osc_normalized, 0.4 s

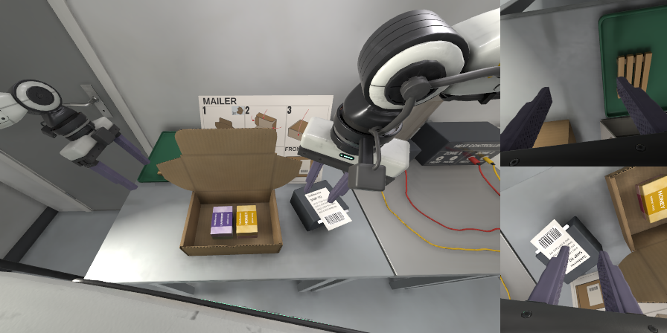R 366 -109 1062, 13 -5 -99, 35 94 0, 40. L 421 408 962, 5 -33 -94, 98 18 -1, 91. Base. Head 9 49. Camera 147 12 1369, 65 10 -75, 15 -99 0

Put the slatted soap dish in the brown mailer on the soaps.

[0.000, 0.000, 0.000, 0.000, 0.000, 0.000, 0.38, 0.477, -0.054, -0.084, 0.035, 0.007, 0.007, -0.43, 0.000, 0.000, 0.000, 0.000, 0.000]
